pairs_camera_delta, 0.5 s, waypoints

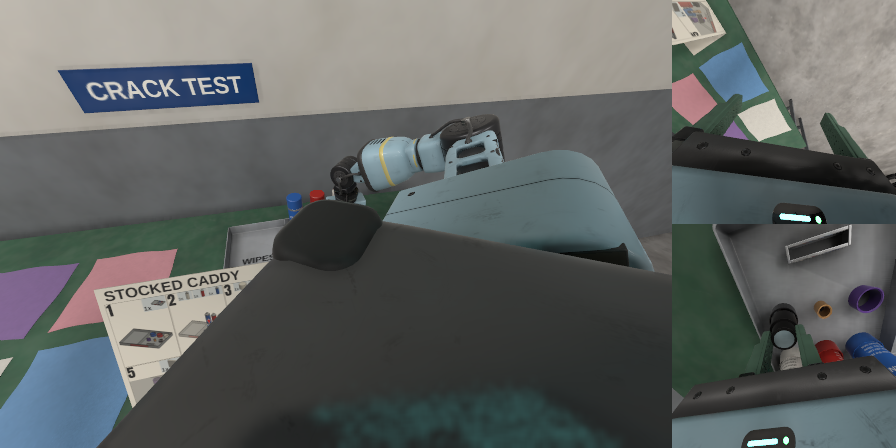R 29 15 821, 0 75 67, -98 14 -16, 32. L -577 201 48, 0 75 66, -46 59 -67, 110. Base. Head -63 41. Camera 646, 0 -75 -66

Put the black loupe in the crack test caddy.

R: position x=+1 y=+9 z=+8 grip=-32 | L: position x=+0 y=+0 z=+0 | base forward=+0 left=+0 turn_left=+0.0 | head pan=+0.1 tilt=+0.0
